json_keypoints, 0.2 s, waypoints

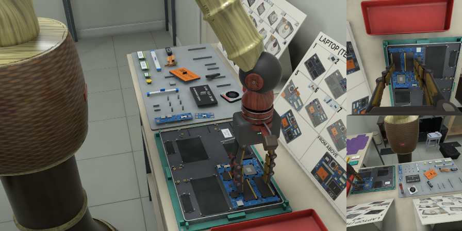R 609 -357 901, 2 0 -100, -100 -9 -2, 59. Camera 384 -1005 1539, 6 82 -56, 99 -10 -5
{"arm": {"points": [607.0, -357.3, 1020.9, 648.3, -353.5, 901.6, 569.5, -360.7, 900.3]}}

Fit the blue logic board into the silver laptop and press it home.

{"arm": {"points": [610.3, -359.2, 1020.9, 641.7, -355.5, 901.3, 582.2, -360.9, 900.5]}}
